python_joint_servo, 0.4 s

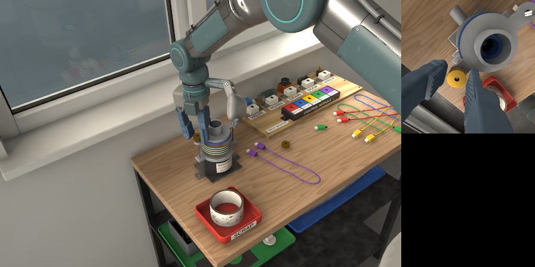R joints -3 58 71 -1 54 -116, 702 29 150, -5 -2 -100, -87 -49 6, 31. Torso joints 258. Camera 25 460 783, 67 -42 -61, -58 -81 -8
arm.servo_j([-0.049, 1.012, 1.237, -0.021, 0.943, -2.026])
arm.gripper.move(0.031)
torso.move(0.258)

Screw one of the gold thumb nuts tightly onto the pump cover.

arm.servo_j([-0.052, 1.011, 1.240, -0.070, 0.909, -2.749])
